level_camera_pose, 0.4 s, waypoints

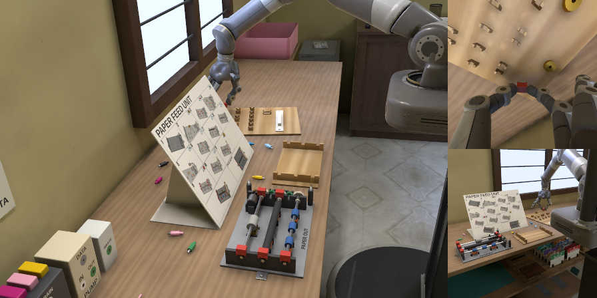R -36 627 1613, -9 99 11, -91 -3 -42, 17, tips 0 -22 175, 30 109 169, 0 18 178, -30 113 166. Base. Camera 686, -3 46 89, 100 6 0
R491657653491599511409497458017t500500500i500500500m500500500r500500500 B500500500

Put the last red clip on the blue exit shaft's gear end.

R491654653491599511409497458002t500508497i500495503m500486495r500487508
